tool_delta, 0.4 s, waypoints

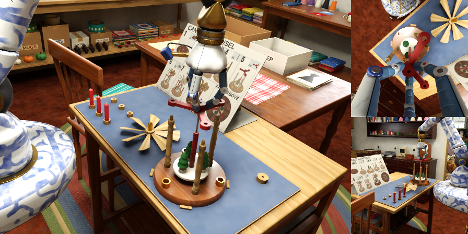R 90 352 646, -1 100 -2, 48 2 88, 22, tips 0 -20 145, 16 9 145, -16 9 145. Base. Camera 606, 4 52 85, 100 -9 0

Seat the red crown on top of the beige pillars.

R500500510500500501486t500518491i477487486m523487486 B501500500
